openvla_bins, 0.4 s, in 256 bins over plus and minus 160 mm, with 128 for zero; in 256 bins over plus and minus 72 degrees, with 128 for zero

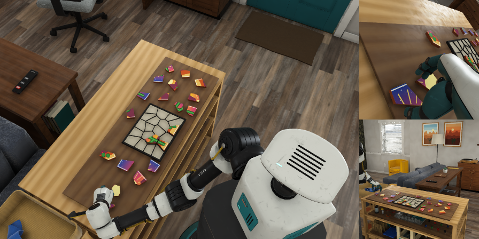R -328 359 1385, -2 51 86, -15 -85 51, 64, tips 15 7 124, 24 86 125, 6 86 125, -10 41 66, -21 39 59. Base. Camera 1428, 2 -54 -84

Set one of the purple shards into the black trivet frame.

125 133 128 128 128 128 172 128 128 128 128 128 128 128 128 128 128 128 128 128 128 128 128 128 128
